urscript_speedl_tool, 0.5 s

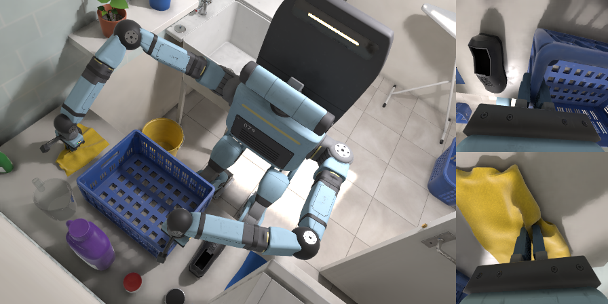R -405 1228 690, -6 100 4, -85 -7 53, 7. L 44 1101 301, 0 100 0, -82 0 57, 10. Camera 2107, 17 84 51, 98 -20 0

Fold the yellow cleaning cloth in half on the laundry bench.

speedl(in_tool([-0.015, 0.018, -0.029, -0.04, -0.10, -0.04]), a=5) # right
rq_move(242) # right
speedl(in_tool([0.000, 0.000, 0.000, 0.00, 0.00, 0.00]), a=5) # left
rq_move(255) # left
